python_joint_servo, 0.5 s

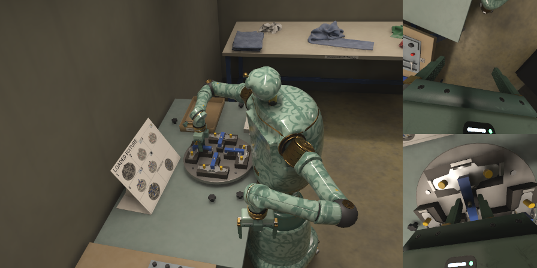R joints 72 65 -72 133 -139 113 58, 362 -260 918, -1 0 -100, -50 -87 0, 36. L joints 132 94 -107 121 -133 133 -131, 341 451 1045, 0 0 -100, -94 34 0, 110. Torso joints 302. Base. Camera 656 1178 2126, -16 -78 -61, -96 27 -9
right.servo_j([1.260, 1.132, -1.259, 2.318, -2.429, 1.980, 1.018])
right.gripper.move(0.036)
left.servo_j([2.307, 1.649, -1.874, 2.116, -2.314, 2.315, -2.284])
left.gripper.move(0.110)
torso.move(0.302)
base.move(0.000, 0.000, 0.000)

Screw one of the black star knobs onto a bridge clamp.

right.servo_j([1.355, 1.310, -1.222, 2.246, -2.298, 1.988, 0.630])
right.gripper.move(0.056)
left.servo_j([2.307, 1.649, -1.874, 2.115, -2.314, 2.314, -2.284])
